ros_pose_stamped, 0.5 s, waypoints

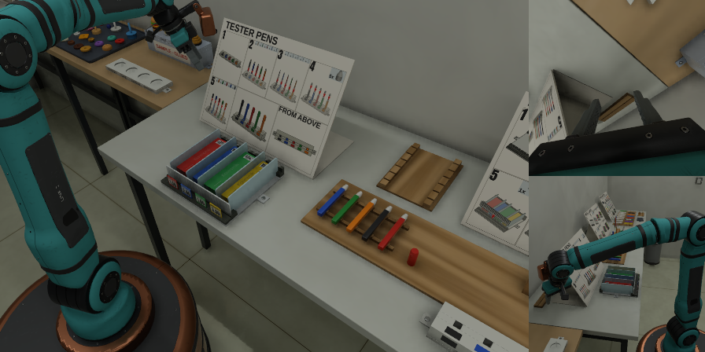R 606 355 119, 37 -15 -92, 36 93 -1, 58. Base. Camera 155 -769 734, 37 63 -68, 84 -54 -5
pose: {position: {x: 0.6058, y: 0.3548, z: 0.1190}, orientation: {x: 0.179, y: 0.963, z: -0.040, w: 0.198}}
gripper: {position: 0.0585}
base: {forward: 0.0000, left: 0.0000, turn_left: 0.000}

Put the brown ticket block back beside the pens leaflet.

pose: {position: {x: 0.4730, y: 0.2888, z: 0.1475}, orientation: {x: 0.114, y: 0.975, z: -0.023, w: 0.189}}
gripper: {position: 0.0985}
base: {forward: -0.0001, left: 0.0001, turn_left: 0.000}
